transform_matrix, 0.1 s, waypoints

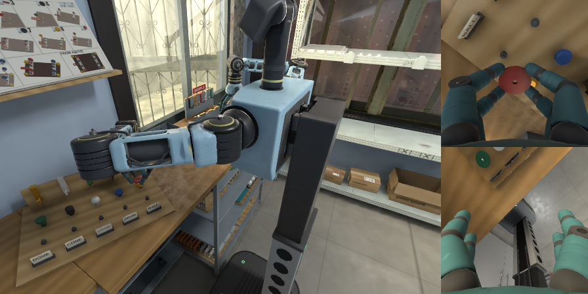R 348 -301 271, 0 0 -100, -68 -73 0, 112, tips 19 -66 131, 19 66 131, -19 66 131, -19 -66 131. L 485 219 110, 1 1 -100, 92 40 1, 25, tips 19 21 130, 19 -20 131, -19 -21 131, -19 23 131. Base. Camera -169 608 676, 47 -71 -52, -83 -55 0
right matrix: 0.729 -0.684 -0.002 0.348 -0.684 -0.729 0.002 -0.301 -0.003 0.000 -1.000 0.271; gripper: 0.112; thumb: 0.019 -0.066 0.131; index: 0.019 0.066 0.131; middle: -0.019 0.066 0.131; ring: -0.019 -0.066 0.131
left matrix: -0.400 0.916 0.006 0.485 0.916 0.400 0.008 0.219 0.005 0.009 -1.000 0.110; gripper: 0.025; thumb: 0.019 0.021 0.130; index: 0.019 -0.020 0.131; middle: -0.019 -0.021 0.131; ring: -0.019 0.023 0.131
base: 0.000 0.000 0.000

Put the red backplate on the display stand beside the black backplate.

right matrix: 0.725 -0.689 0.004 0.347 -0.689 -0.725 0.001 -0.301 0.002 -0.003 -1.000 0.271
left matrix: -0.713 0.701 0.000 0.481 0.701 0.713 0.001 0.179 0.000 0.001 -1.000 0.115; gripper: 0.011; thumb: 0.019 0.014 0.128; index: 0.019 -0.009 0.127; middle: -0.019 -0.009 0.127; ring: -0.019 0.010 0.127
